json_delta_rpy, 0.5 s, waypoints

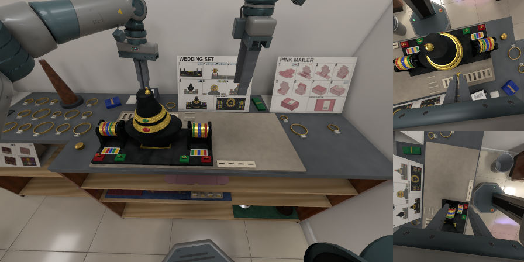R 521 -182 333, 0 0 -100, -99 14 0, 60. L 702 143 238, -8 7 -99, 21 98 6, 6. Base. Head -6 46. Camera 137 -9 550, 69 -8 -72, -11 -99 0

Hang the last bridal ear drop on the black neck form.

{"right": {"position": {"x": -0.1, "y": -0.2, "z": -0.2}}, "left": {"position": {"x": -28.6, "y": -4.2, "z": 53.3}, "rotation": {"roll": 6.0, "pitch": -9.8, "yaw": 35.0}}, "base": {"forward": 0.0, "left": -0.2, "turn_left": 0.0}}
